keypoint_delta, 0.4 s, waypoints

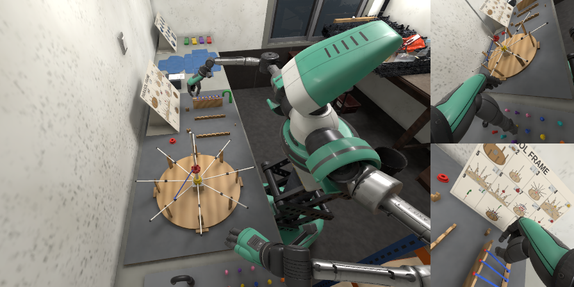R -146 714 1099, -2 100 -2, -99 -3 -15, 4, tips 15 33 124, 16 60 125, 7 44 74, -10 40 66, -21 39 60. L 91 650 181, 0 100 -1, 68 -1 -73, 96, tips 15 12 123, 21 -106 124, 4 -106 125, -12 -107 122, -28 -104 102. Base. Camera 826, -1 73 69, 100 2 0

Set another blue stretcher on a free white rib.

R515543556499501503490500503t500500500i500501501m500500500r499500500l500500500 L500500500 B500500500
